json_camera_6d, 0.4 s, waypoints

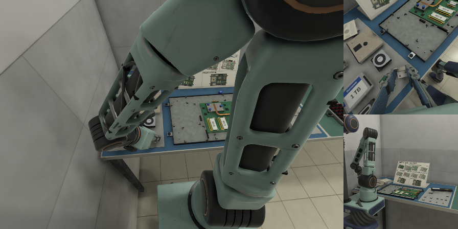R -76 87 578, 23 17 96, 89 36 -28, 32. Base. Head -6 52. Camera 1398, 0 -62 -79
{"arm": {"position": [-0.076, 0.087, 0.578], "rotation": [0.389, -0.918, 0.073, 0.893, 0.356, -0.277], "gripper": 0.032}, "base": [0.000, 0.000, 0.000], "head": [-0.104, 0.908]}

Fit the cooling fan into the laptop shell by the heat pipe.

{"arm": {"position": [-0.076, 0.085, 0.575], "rotation": [0.389, -0.918, 0.073, 0.893, 0.356, -0.277], "gripper": 0.045}, "base": [0.000, 0.000, 0.000], "head": [-0.103, 0.907]}
